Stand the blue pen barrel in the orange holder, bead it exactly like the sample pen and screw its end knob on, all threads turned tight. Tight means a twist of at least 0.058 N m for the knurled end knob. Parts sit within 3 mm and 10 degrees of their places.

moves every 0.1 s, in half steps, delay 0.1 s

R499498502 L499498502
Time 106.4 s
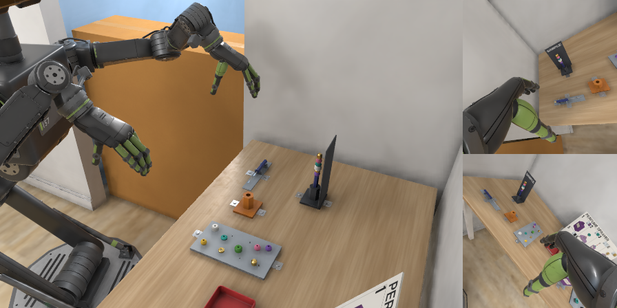C533 R441620425500600500599500487096t515488623i521606624m504606625r487607622l472604602e382601367 L502613504500600500401500512096t515512623i521394624m504394625r487393622l472396602e445601568

B505502500
B516507500
L502500504 B529514500
B538518500
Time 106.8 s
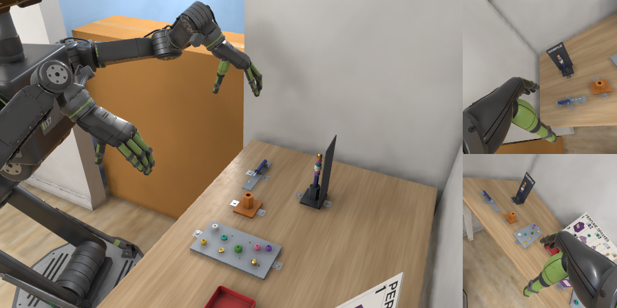C533 R444619425501600500599499487096t515488623i521606624m504606625r487607622l472604602e385601368 L505612505501600500401501512096t515512623i521394624m504394625r487393622l472396602e448601568

B539518500
B531515500
B517509500
hold
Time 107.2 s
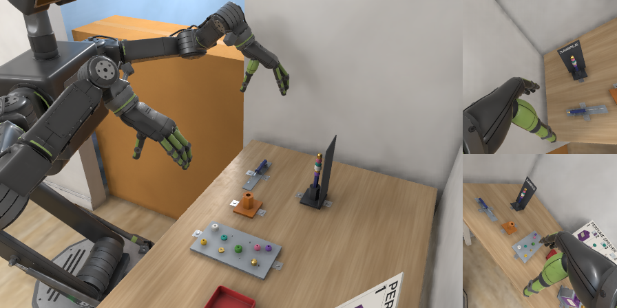C533 R463620432499600500599501487096t515488623i521606624m504606625r487607622l472604602e401601373 L524614512499600500401499512096t515512623i521394624m504394625r487393622l472396602e464601574

R481492496
hold
hold
hold
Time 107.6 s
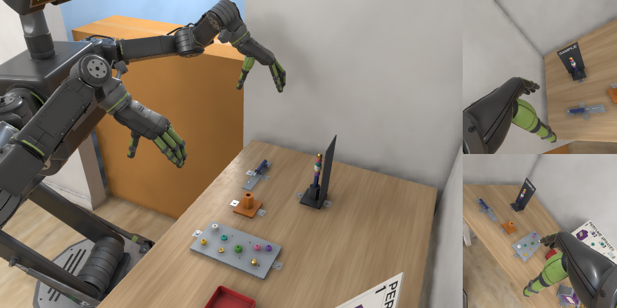C533 R459619431500600500599500487096t515488623i521606624m504606625r487607622l472604602e402601374 L521612511501600500401501512096t515512623i521394624m504394625r487393622l472396602e465601574

hold
hold
hold
hold
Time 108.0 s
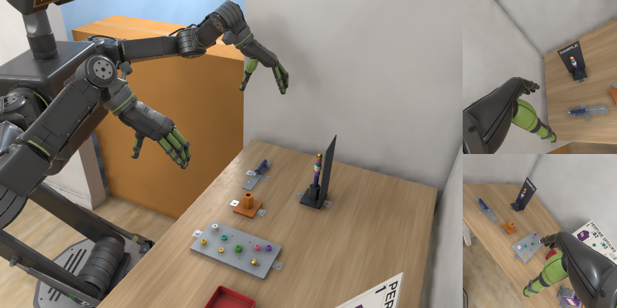C533 R461620431500600500599500487096t515488623i521606624m504606625r487607622l472604602e402601374 L522613511500600500401500512096t515512623i521394624m504394625r487393622l472396602e465601574

hold
Rm500498500
Ri498500500m500481499r500489501l500498501
Ri496500500m500456485r500458494l502476507
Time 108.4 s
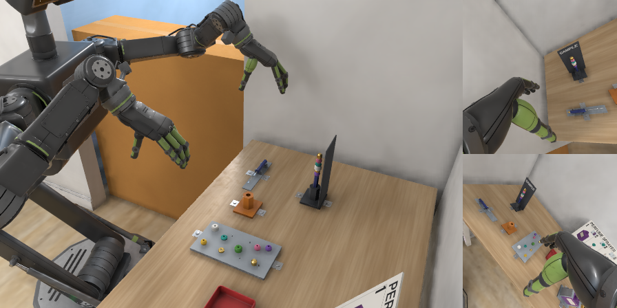C533 R461620431500600500599500487096t515488623i521606624m504605625r487606622l472604602e402601374 L522613511500600500401500512096t515512623i521394624m504394625r487393622l472396602e465601574

Ri495500500m502444462r502436467l506446496
Rm502458456r503448447l507438468
Ri498500500m502481468r502475456l504461454
Rl502488463
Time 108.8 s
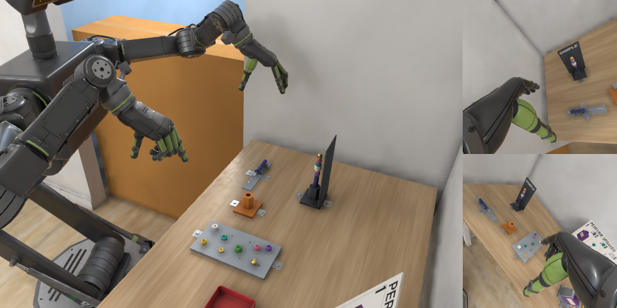C533 R461620431500600500599500487072t515488623i516604624m506545586r490540581l478542587e402601374 L522613511500600500401500512096t515512623i521394624m504394625r487393622l472396602e465601574

Rm500499494l500501483
Rt500501500i500499500m500500495r500501495l501501494
R503500507502500501500t500511501i500489501
R513504513503502502500t500514501i500488501
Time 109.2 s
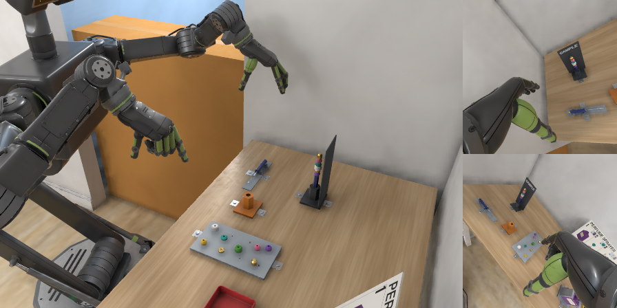C533 R461620431500600500599500487070t515489623i516604624m506543575r490539568l479539560e402601374 L522613511500600500401500512096t515512623i521394624m504394625r487393622l472396602e465601574

R530512528509506504500t500515501i500485501
R548522540514510505500t500513500i500486500
R563530553520514506500t500513500i500487500
R573534563523516509500t500513500i500488500
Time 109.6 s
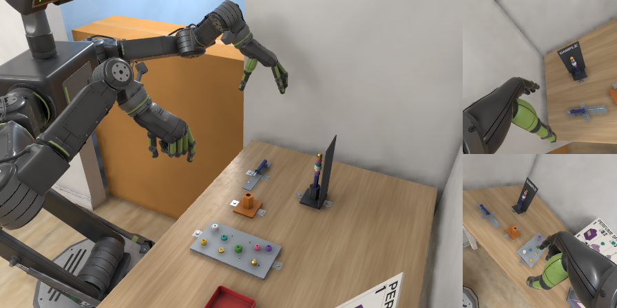C533 R469623438497600508598505482042t515507624i516585625m506543574r490540567l479539560e409602377 L522613511500600500401500512096t515512623i521394624m504394625r487393622l472396602e465601574

R578536566523516509500t500512500i500488500
R578536566524516507500t500510500i500488500
R578536566526516508500t500509500i500489500
R578536566526518508500t500509500i499496500
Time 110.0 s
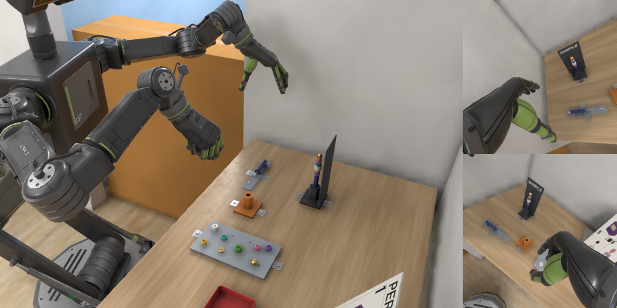C533 R486631452492596527595516472021t515521624i516570625m506543574r490540567l479539560e424607386 L522613511500600500401500512096t515512623i521394624m504394625r487393622l472396602e465601574

R578538566524518507500t500503500i499496500
R578538566524518507500t500503500
R578536566526516508500t500502499i500495499
R580536567526516508500t501511497i502488497m500500498r500500497l500500498
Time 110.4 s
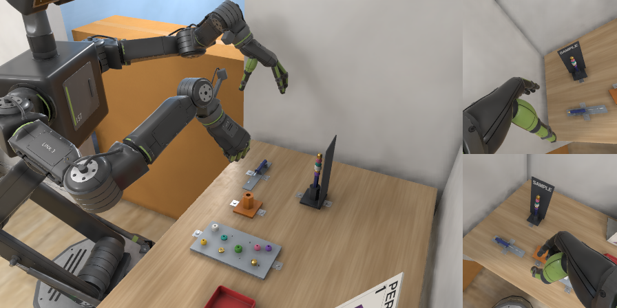C533 R504640467490588545589529465013t515526624i515566626m506543574r490540567l479539560e436612398 L522613511500600500401500512096t515512623i521394624m504394625r487393622l472396602e465601574

R580536564524518507500t500503499i501496499m500501500r500500499l500499500
R580538564524518507500t500507498i501493498m500500498r500501498l500500498
R574542565527518506500t499496502i498507502m500500502r500500501l500500501
R564552566527520506500
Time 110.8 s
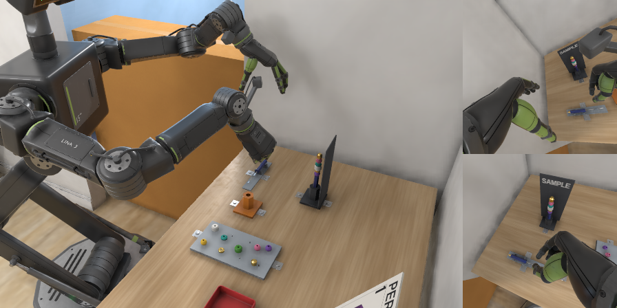C533 R521648481490578562582542461002t516533622i516558623m506544573r490540565l479539558e445617414 L522613511500600500401500512096t515512623i521394624m504394625r487393622l472396602e465601574

R541562557521516505500i499507502
R513570548513508502500
R493562532506504499500
R486542517
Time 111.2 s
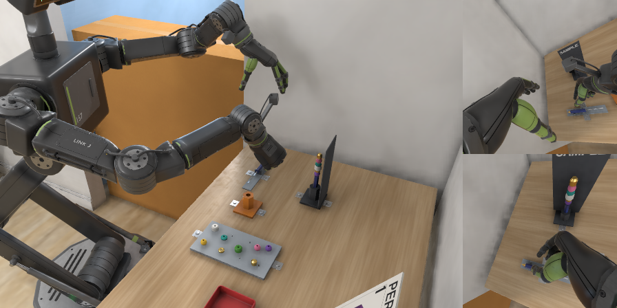C533 R529662493493568573577550460010t515529625i515564626m506544575r490540566l478539559e448625427 L522613511500600500401500512096t515512623i521394624m504394625r487393622l472396602e465601574

R488520506
hold
hold
R498498499
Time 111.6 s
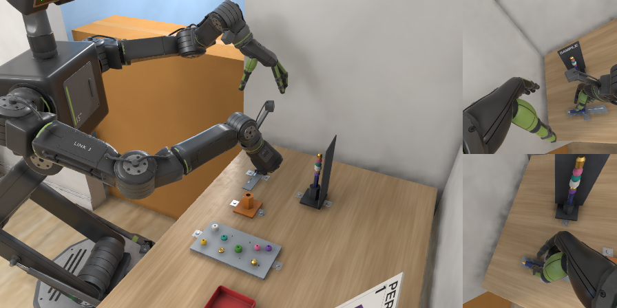C533 R527667495494568573577550460010t515529625i515565626m506544575r490540566l478539559e447628427 L522613511500600500401500512096t515512623i521394624m504394625r487393622l472396602e465601574

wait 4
R496496499
hold
R496496499
hold
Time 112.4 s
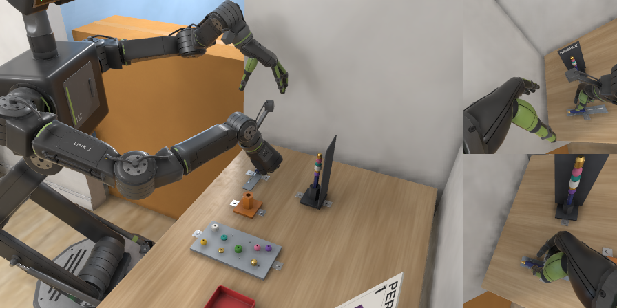C533 R527666495494568573577550460010t515529625i515565626m506544575r490540566l478539559e447628426 L522613511500600500401500512096t515512623i521394624m504394625r487393622l472396602e465601574

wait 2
R496502499
R494508501
R491518503499500502500
R487524505
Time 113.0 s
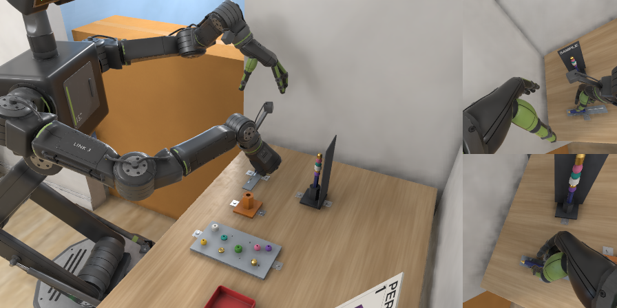C533 R526668495494568573577550460010t515529625i515565626m506544575r490540566l478539559e447629426 L522613511500600500401500512096t515512623i521394624m504394625r487393622l472396602e465601574

R484524506
R486520503
R488514504
R492510502
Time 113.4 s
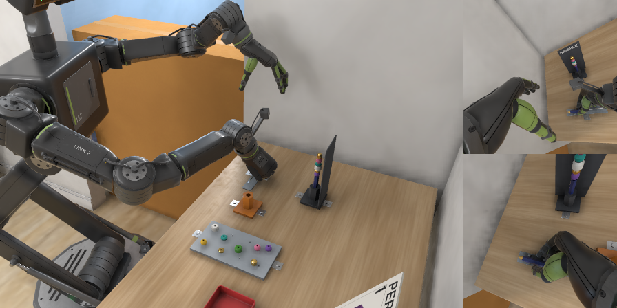C533 R524673496494569572576550459010t515529625i515565626m506544575r490540566l478539559e446632426 L522613511500600500401500512096t515512623i521394624m504394625r487393622l472396602e465601574

R494506501
R497500501
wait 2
Rt500506500i500495500
hold
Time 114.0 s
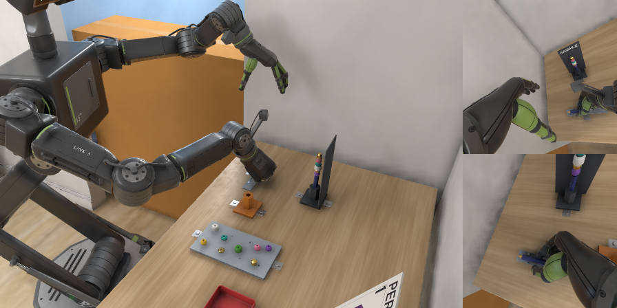C533 R523674496494569572576550459010t515529625i516564625m506544575r490540566l478539559e446632426 L522613511500600500401500512096t515512623i521394624m504394625r487393622l472396602e465601574

Rt500506500i500495500
Rt500506500i500494500
Rt500505500i501494500
Rt501504498i501496498m500500499
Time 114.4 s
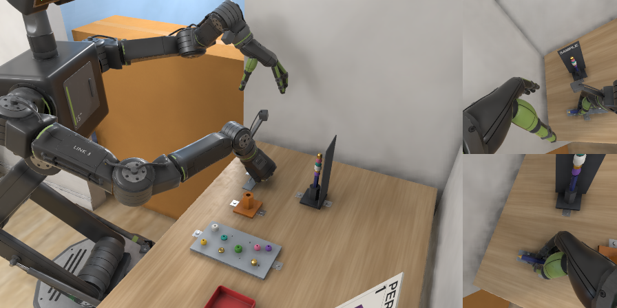C533 R523675496493569572576550459001t515535625i516559626m506544575r490540566l478539559e446633426 L522613511500600500401500512096t515512623i521394624m504394625r487393622l472396602e465601574

Rt501511496i502490496m500500497r500501498l500500498
Rt502518493i503483493r500500497l501500497
R498492499t502519493i503482493m500500497
R501482498t502519493m500500497r500500497l501501497
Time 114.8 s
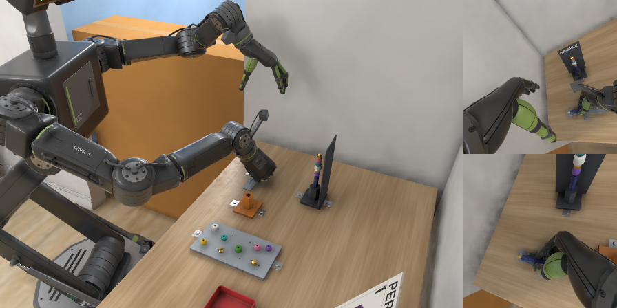C533 R523675496493569572576550459000t515536624i516557625m506544572r490540564l479539557e446633426 L522613511500600500401500512096t515512623i521394624m504394625r487393622l472396602e465601574

R503470495497500501500m500500497r500500497
R502462489491496499500m500500497l500500498
R500458483480490498500m500500497r500500497l500500498
R494460477467484499500
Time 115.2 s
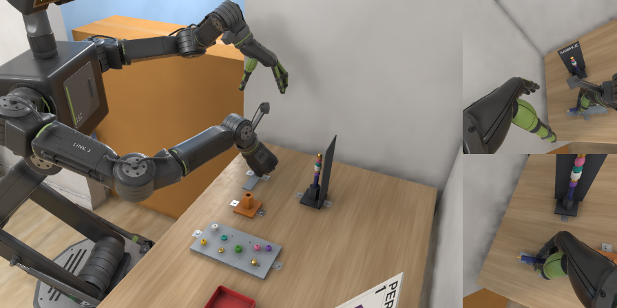C533 R524669495492572569577548459000t515536624i516557625m506544569r490540561l479540554e447629426 L522613511500600500401500512096t515512623i521394624m504394625r487393622l472396602e465601574

R493458475458478498500m500500497r500501497l500501498
R489458473453476497500
R490458472451476498500m500500497r500501498l500501498
R489458470451476498500
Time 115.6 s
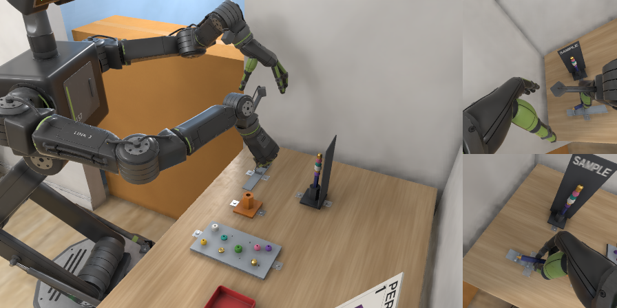C533 R522661488485590542585534459000t515536624i516557625m506544566r490541558l478541552e450618428 L522613511500600500401500512096t515512623i521394624m504394625r487393622l472396602e465601574

R488460472452476499500
R488462472452476499500t503518493m500501498r500501499
R488466472451476498500
R487470469451476498500
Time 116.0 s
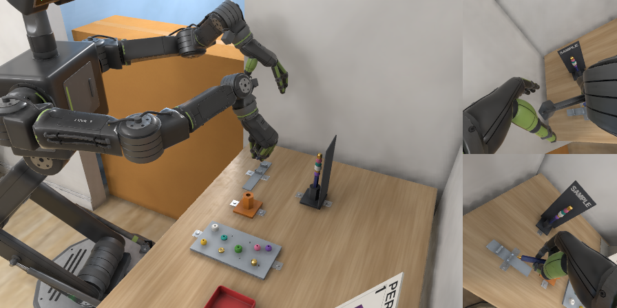C533 R520653481481598504592519465000t515537624i516557626m506545563r490541556l478541551e452607432 L522613511500600500401500512096t515512623i521394624m504394625r487393622l472396602e465601574

R484476467452476499500i503482492r499502499l500501500
R483482464453476497500
R483488461453476497500e500486500
R484492460452476499500e498490496
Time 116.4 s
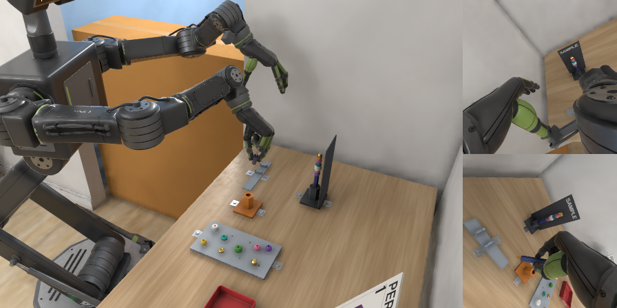C533 R517649472485593467597507478000t515537624i518557625m506545562r490543556l478542551e452600434 L522613511500600500401500512096t515512623i521394624m504394625r487393622l472396602e465601574

R482496459452476499500e499492494
R481500458453476497500e498490489
R482504459455478498500
R486506461458480498500
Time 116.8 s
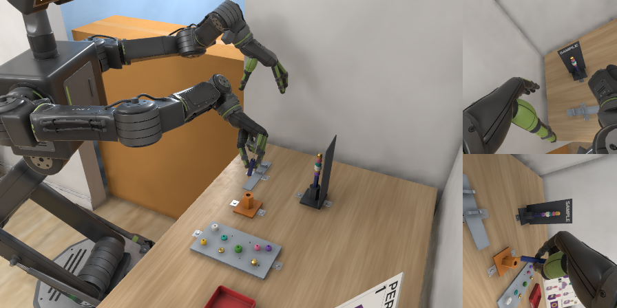C533 R514648462495575435600501494000t515537624i518557625m506545562r490543556l478542551e452598432 L522613511500600500401500512096t515512623i521394624m504394625r487393622l472396602e465601574

R487510469470486498500t504518494
R490516483483492500500
R495516494493496500500
hold
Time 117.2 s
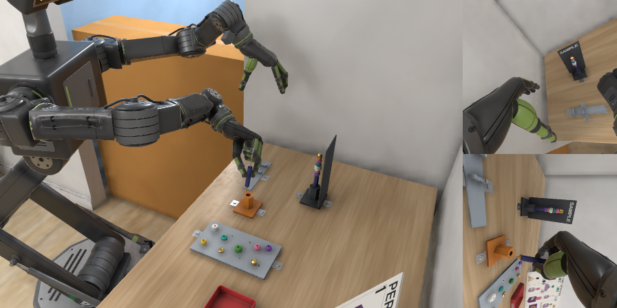C533 R512650456502561421600501503000t516537624i518557625m506545562r490543556l478542551e451597430 L522613511500600500401500512096t515512623i521394624m504394625r487393622l472396602e465601574

R498500499
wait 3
R498500499501500498500
R497504501503500495500
R496508502505500493500
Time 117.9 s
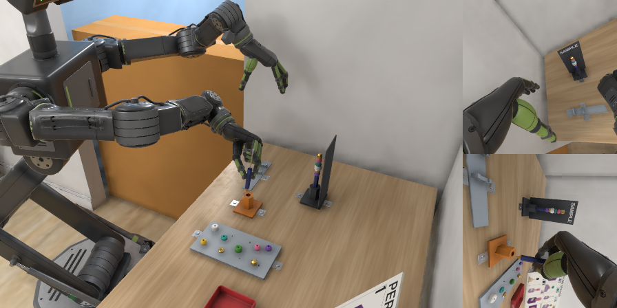C533 R512651456503561421600500504000t516537624i518557625m506545562r490543556l478542551e451598430 L522613511500600500401500512096t515512623i521394624m504394625r487393622l472396602e465601574

R497508501505500493500
R497510501t504518493i501482493
R498510499
R500510500
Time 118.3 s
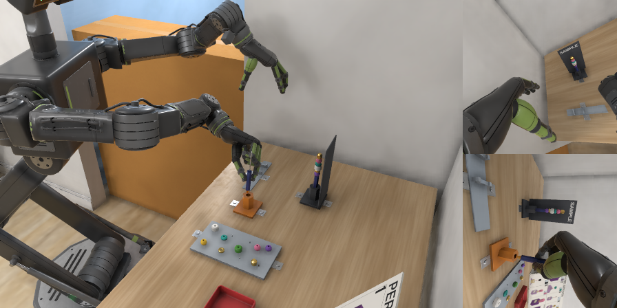C533 R512653457505563423600496504000t516536624i517557625m506545562r490543556l478542551e451599429 L522613511500600500401500512096t515512623i521394624m504394625r487393622l472396602e465601574

R498510499
R497510501
R497508501
R498508499
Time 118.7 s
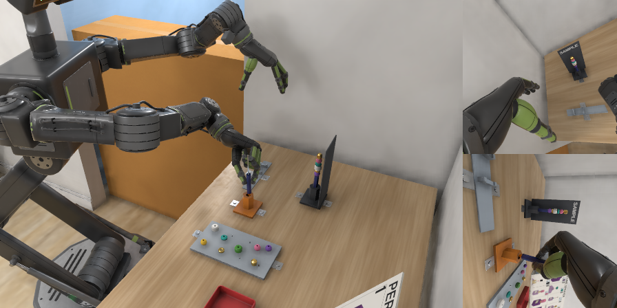C533 R512656457505563423600496504000t517537624i516558625m506545562r490543556l478542551e451600430 L522613511500600500401500512096t515512623i521394624m504394625r487393622l472396602e465601574

R498510499
R498510499
R500510500
R500510500
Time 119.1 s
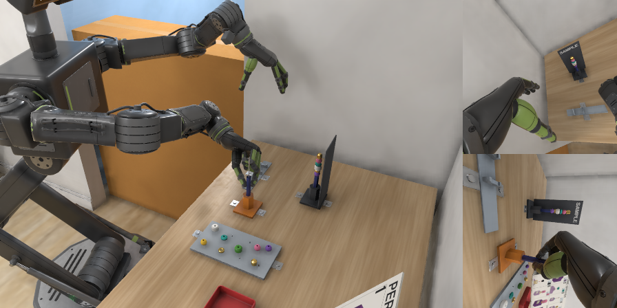C533 R512658457505563423600496504000t516537624i516558626m506545562r490543556l478542551e452602430 L522613511500600500401500512096t515512623i521394624m504394625r487393622l472396602e465601574

R498510499
R497510501
R498508499
R500508500
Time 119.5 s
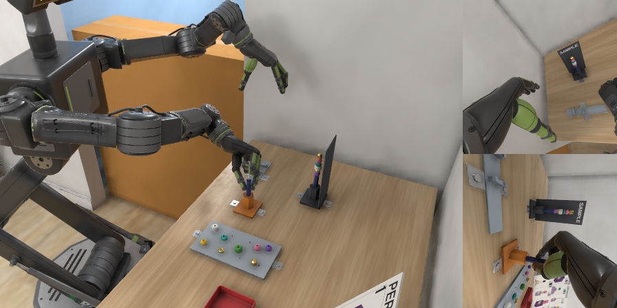C533 R512661457505563423600496503000t516537624i516557625m506545562r490543556l478542551e452603430 L522613511500600500401500512096t515512623i521394624m504394625r487393622l472396602e465601574

R498508499
R497510501
R498510499
R500508500
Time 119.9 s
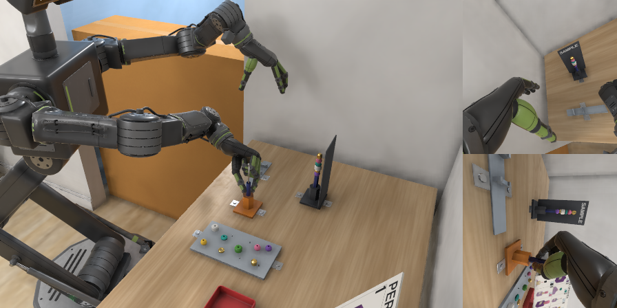C533 R512663457505563423600496503000t516536624i516557625m506545562r490543556l478542551e452604431 L522613511500600500401500512096t515512623i521394624m504394625r487393622l472396602e465601574

hold
R498498499
hold
hold
Rt502518493
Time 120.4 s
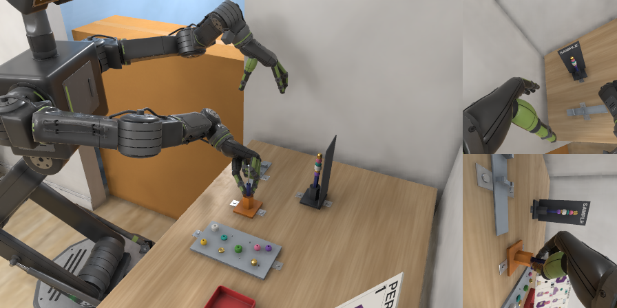C533 R512664457505563423600496504000t516536624i516557625m506545562r490543556l478542551e452605431 L522613511500600500401500512096t515512623i521394624m504394625r487393622l472396602e465601574

hold
hold
Ri503483493
Rt502512496i501491497m500500501
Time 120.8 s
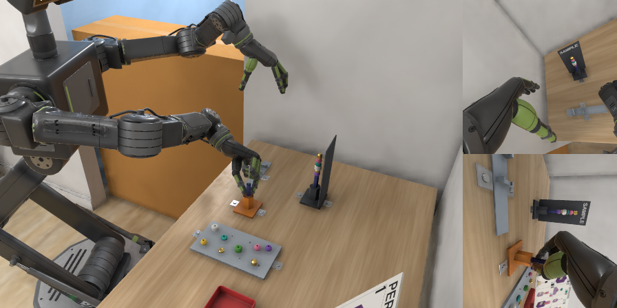C533 R512664457505563423600496504000t515536624i516557625m506545562r490543556l478542551e452605431 L522613511500600500401500512096t515512623i521394624m504394625r487393622l472396602e465601574

Rt501493502i499513502m500499503r500499502l501499500
Rt500474503i498529502m500499507r500498504l500499501
Rt498461501i499545498m500497507r500498507l501497503
Rt499460497i499535497m500500507r500498508l501498505
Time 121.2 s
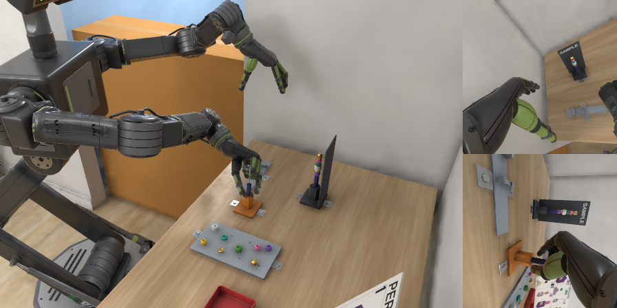C533 R512664457505563423600496504023t516522627i514576628m506544567r490542558l478541552e452605431 L522613511500600500401500512096t515512623i521394624m504394625r487393622l472396602e465601574

Rt500474496i501521496m500500506
Rt501486497
Rr500500502l500500502
hold
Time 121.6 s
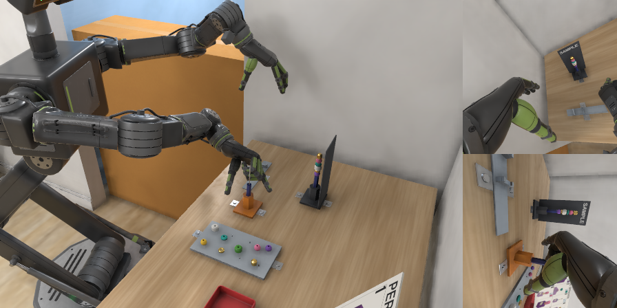C533 R512664457505563423600496504069t515489623i515603625m506543574r490540565l479539556e452605431 L522613511500600500401500512096t515512623i521394624m504394625r487393622l472396602e465601574

Rl500500502
Rl500500502
R498492499t500514502i500490501
R497482501t500517500i500488501
R497466501t500515498i500489500
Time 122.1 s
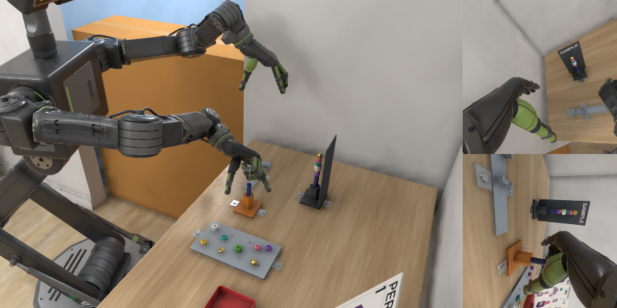C533 R512663457505563423600496504061t515494624i515597626m506543574r490540566l478539559e452605431 L522613511500600500401500512096t515512623i521394624m504394625r487393622l472396602e465601574

R498444499501500498500t500510492i500491491
R499422497505506496500t500511485i500490485
R499410497515518493500t500510485i501489483
R501410496522528489500t501512489i501490489
